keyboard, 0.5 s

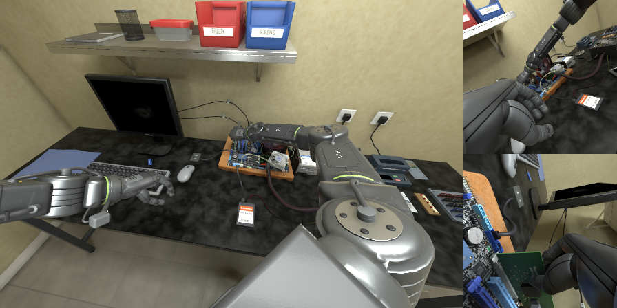R 21 544 673, -6 78 62, -98 -17 12, 0, tips 11 31 104, 20 42 106, 4 45 105, -8 36 47, -18 35 43. L -183 395 234, 34 94 4, -56 23 -79, 17, tips 13 -25 104, 20 -54 105, 6 -55 105, -8 -34 56, -18 -33 50. Camera 644, 0 70 72, 100 0 0

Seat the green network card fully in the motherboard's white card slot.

R> z23 thumb 1 -11 1 index -1 17 0 middle 2 10 1 ring 0 -2 7 little 0 -1 4 L> x1
